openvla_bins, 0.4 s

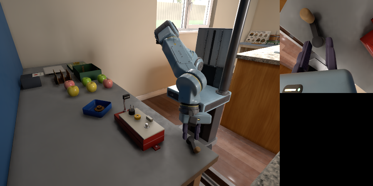R 171 157 552, -4 99 13, -100 -3 -5, 32. Camera 1214, -1 -91 -42

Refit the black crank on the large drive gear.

131 137 131 128 127 127 113
